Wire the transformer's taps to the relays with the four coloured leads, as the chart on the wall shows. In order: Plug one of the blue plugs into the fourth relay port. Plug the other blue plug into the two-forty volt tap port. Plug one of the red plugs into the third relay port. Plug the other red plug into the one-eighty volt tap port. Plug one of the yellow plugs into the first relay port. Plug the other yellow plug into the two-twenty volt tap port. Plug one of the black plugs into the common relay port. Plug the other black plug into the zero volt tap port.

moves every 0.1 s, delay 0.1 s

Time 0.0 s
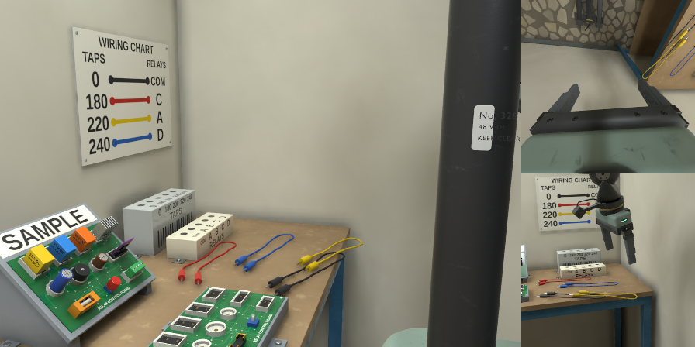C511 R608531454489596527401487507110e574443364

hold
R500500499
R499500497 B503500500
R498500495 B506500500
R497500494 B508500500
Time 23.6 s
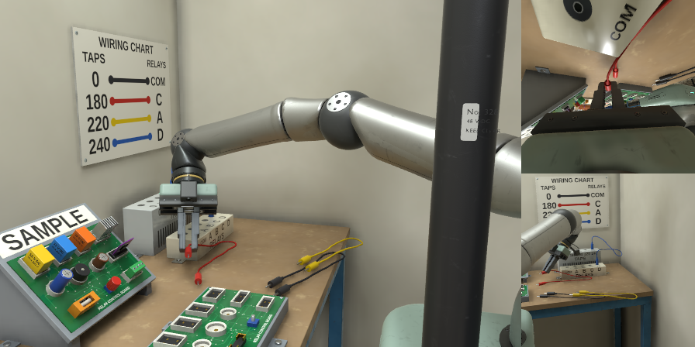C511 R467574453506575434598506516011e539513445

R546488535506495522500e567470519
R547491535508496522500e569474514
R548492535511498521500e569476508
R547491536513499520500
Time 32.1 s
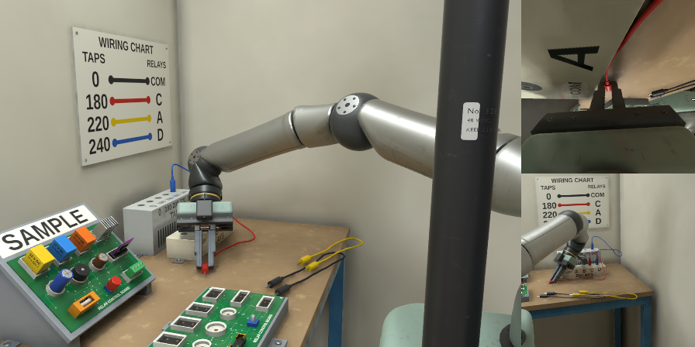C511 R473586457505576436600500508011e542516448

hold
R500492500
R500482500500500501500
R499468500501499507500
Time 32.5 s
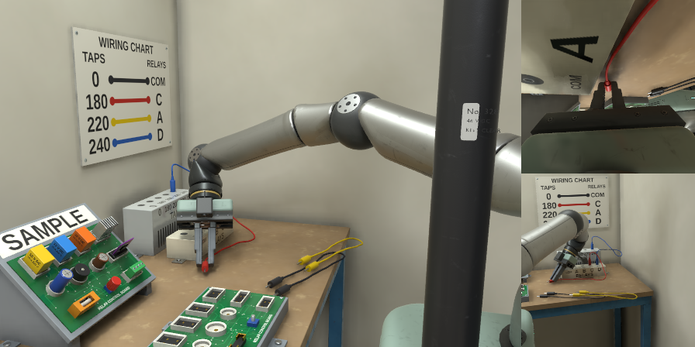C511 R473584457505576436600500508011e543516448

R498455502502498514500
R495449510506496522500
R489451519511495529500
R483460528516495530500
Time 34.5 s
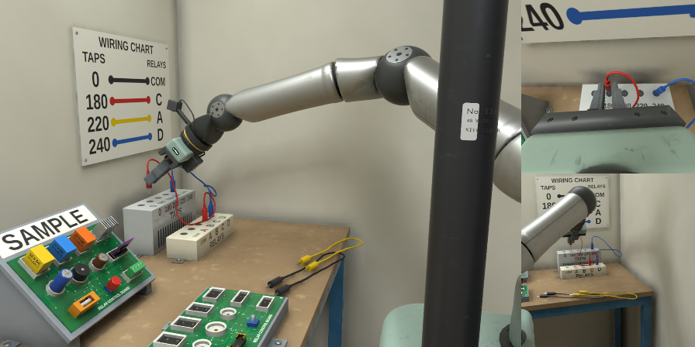C511 R438552498426564518523500597011e562497449

hold
hold
hold
R500503499
R500506499
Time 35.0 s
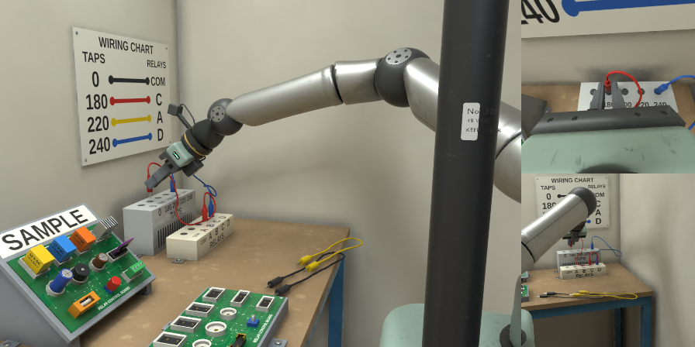C511 R438554498426565517523500597011e561497450

R499507500
R500506500
R500506500
R501509499
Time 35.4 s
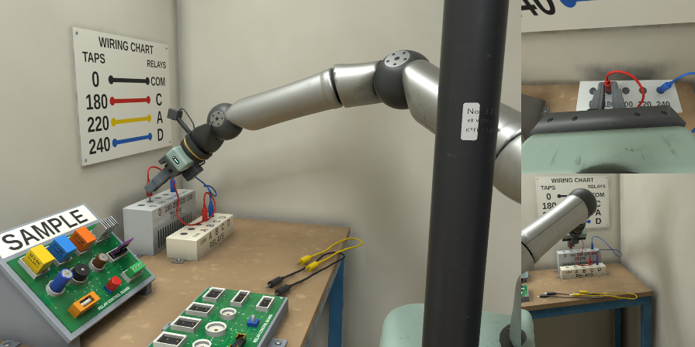C511 R438557498426564518523500597011e561498450

R501512499
R501514499
R501515499
R501517499
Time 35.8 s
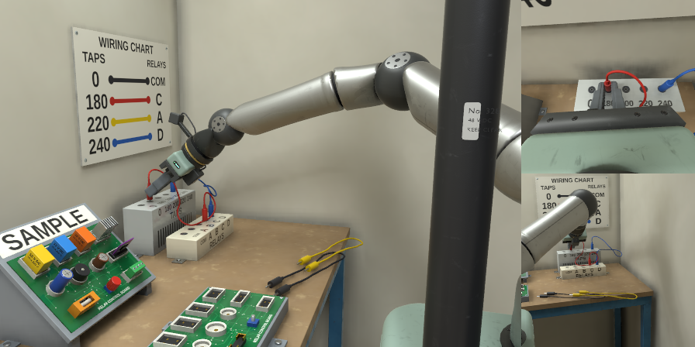C511 R438558498425563518523500597011e561499451

hold
hold
R501509499
R501505499
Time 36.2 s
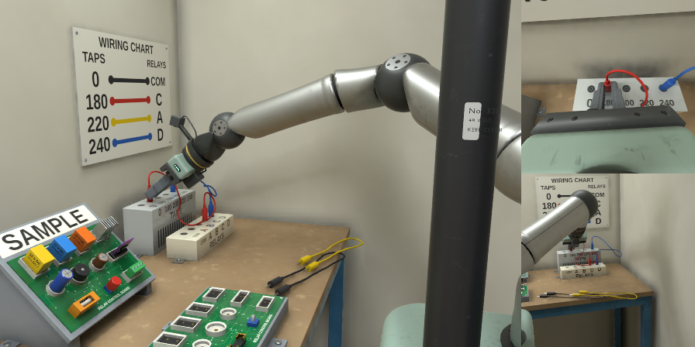C511 R438560498424562518523499597011e562500451

R501501499
R500499499
R500498499
hold
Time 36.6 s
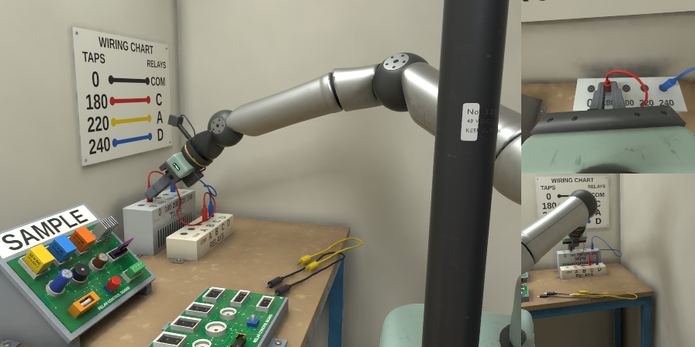C511 R438560498426564518523500597011e561499451

hold
R501499499500499500510
R502498499500499500508
R506493498
R512486497
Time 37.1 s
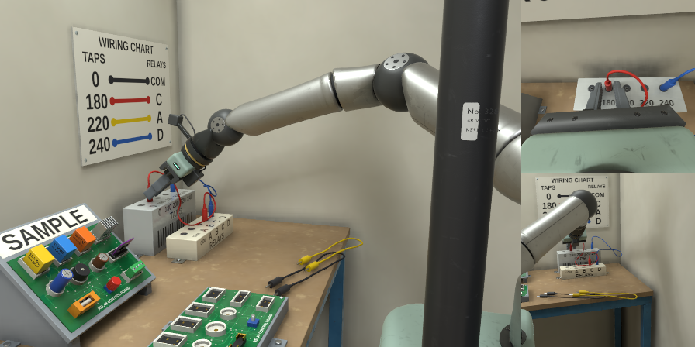C511 R438559498426565517522500597021e561499451

R523473495e526479497
R533464493498502500500e535472494
R539465490491508499500e533465487
R539473488483515498500
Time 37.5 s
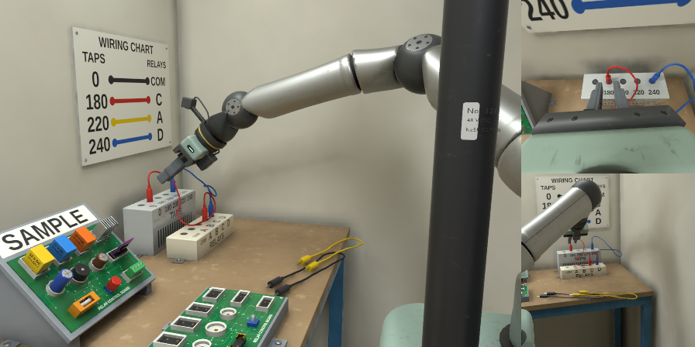C511 R448548496426565518524501597019e572490449

R538487488476520498503
R538501489472522497500
R538509490471522496500
R539511488470522496500
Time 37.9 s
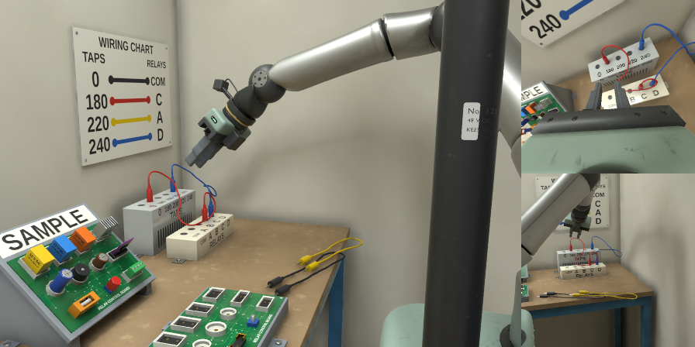C511 R465542491433573515550529582022e582476441

R541512488470521495500
R543513488470520495500
R545514487469520494500
R547514487468519494500
